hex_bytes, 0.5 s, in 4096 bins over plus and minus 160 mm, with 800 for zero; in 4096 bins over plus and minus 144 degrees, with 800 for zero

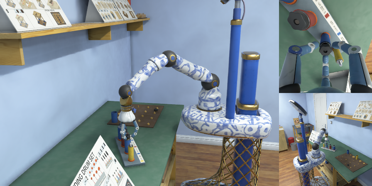R -84 651 1402, 0 100 0, 57 0 -82, 40, tips 0 -29 147, 24 14 146, -24 14 146. Base. Camera 772, -1 28 96, 100 3 0

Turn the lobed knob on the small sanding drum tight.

8018087FD80180353EC9A8008587F37C77DE80B8347E4803800800800
